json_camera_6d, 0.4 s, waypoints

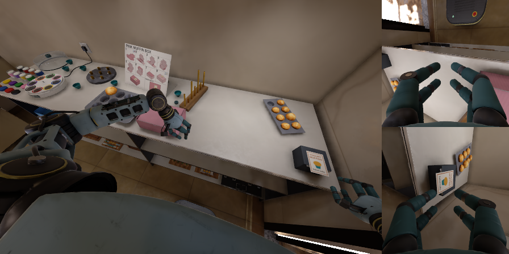R 589 230 492, 26 -31 92, 18 -92 -36, 32, tips 18 -24 131, 19 24 131, -19 25 132, -19 -24 132. L -35 34 616, 41 61 68, -86 2 51, 18, tips 19 18 132, 19 -17 131, -19 -17 131, -19 17 131. Base. Head 18 55. Camera 694, 0 -57 -82
{"right": {"position": [0.589, 0.230, 0.492], "rotation": [-0.949, -0.258, 0.180, 0.181, -0.916, -0.358], "gripper": 0.032, "thumb": [0.018, -0.024, 0.131], "index": [0.019, 0.024, 0.131], "middle": [-0.019, 0.025, 0.132], "ring": [-0.019, -0.024, 0.132]}, "left": {"position": [-0.035, 0.034, 0.616], "rotation": [-0.299, 0.793, -0.530, -0.860, 0.016, 0.510], "gripper": 0.018, "thumb": [0.019, 0.018, 0.132], "index": [0.019, -0.017, 0.131], "middle": [-0.019, -0.017, 0.131], "ring": [-0.019, 0.017, 0.131]}, "base": [0.000, 0.000, 0.000], "head": [0.315, 0.959]}

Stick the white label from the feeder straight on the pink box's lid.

{"right": {"position": [0.606, 0.220, 0.594], "rotation": [-0.952, -0.251, 0.176, 0.177, -0.918, -0.355], "gripper": 0.032, "thumb": [0.018, -0.024, 0.131], "index": [0.019, 0.024, 0.131], "middle": [-0.019, 0.025, 0.132], "ring": [-0.019, -0.024, 0.131]}, "left": {"position": [-0.034, 0.034, 0.616], "rotation": [-0.300, 0.793, -0.531, -0.860, 0.016, 0.510], "gripper": 0.019, "thumb": [0.019, 0.018, 0.132], "index": [0.019, -0.017, 0.131], "middle": [-0.019, -0.017, 0.132], "ring": [-0.019, 0.017, 0.131]}, "base": [0.000, 0.000, 0.000], "head": [0.315, 0.959]}
